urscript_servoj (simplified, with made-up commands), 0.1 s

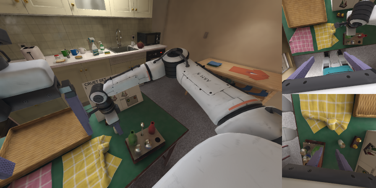R joints 100 22 -114 93 97 -78 -17, 463 -126 135, -2 -15 -99, 100 -10 -1, 55. L joints 117 22 -79 107 121 -102 90, 325 48 397, 0 0 -100, 0 -100 0, 128. Torso joints 383. Base. Head -35 37. Camera 141 -51 606, 65 -46 -60, -58 -81 0
right: servoj([1.7464, 0.3862, -1.9834, 1.6218, 1.6854, -1.3670, -0.2881])
right: rq_move(145)
left: servoj([2.0458, 0.3876, -1.3794, 1.8667, 2.1104, -1.7730, 1.5790])
left: rq_move(0)
set_torso([0.383])
set_base([0.000, 0.000, 0.0000])
set_head([-0.6182, 0.6484])

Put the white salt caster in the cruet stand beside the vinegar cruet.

right: servoj([1.7103, 0.3312, -1.9993, 1.4283, 1.7158, -1.3533, -0.2941])
left: servoj([2.0486, 0.3866, -1.3775, 1.8612, 2.1138, -1.7767, 1.5767])
set_torso([0.381])
set_base([0.000, 0.000, -0.0002])
